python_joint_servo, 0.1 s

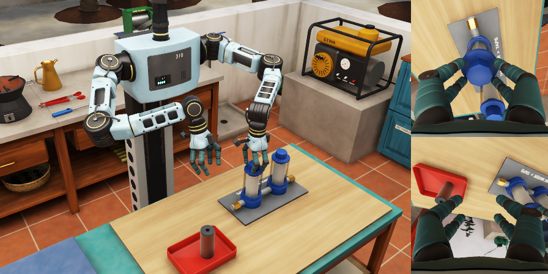R joints 64 35 -67 110 -121 91 137, 492 -85 252, 28 10 -95, -34 94 0, 53, tips 19 -35 131, 19 34 131, -19 34 131, -19 -34 131. L joints 83 26 -92 81 -96 84 -141, 525 102 202, 0 0 -100, -96 28 0, 43, tips 18 29 131, 19 -30 131, -19 -30 131, -19 30 131. Torso joints 807. Base. Camera 1387 -754 1065, -69 50 -53, 58 81 1
right.servo_j([1.121, 0.616, -1.170, 1.915, -2.105, 1.597, 2.384])
right.gripper.move(0.053)
right.move_thumb(0.019, -0.035, 0.131)
right.move_index(0.019, 0.034, 0.131)
right.move_middle(-0.019, 0.034, 0.131)
right.move_ring(-0.019, -0.034, 0.131)
left.servo_j([1.446, 0.461, -1.612, 1.415, -1.671, 1.460, -2.464])
left.gripper.move(0.043)
left.move_thumb(0.018, 0.029, 0.131)
left.move_index(0.019, -0.030, 0.131)
left.move_middle(-0.019, -0.030, 0.131)
left.move_ring(-0.019, 0.030, 0.131)
torso.move(0.807)
base.move(0.000, 0.000, 0.000)

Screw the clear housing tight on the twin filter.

right.servo_j([1.117, 0.617, -1.174, 1.914, -2.110, 1.591, 2.384])
right.move_index(0.019, 0.035, 0.131)
right.move_ring(-0.019, -0.035, 0.131)
left.servo_j([1.431, 0.459, -1.600, 1.411, -1.685, 1.465, -1.874])
left.gripper.move(0.044)
torso.move(0.809)
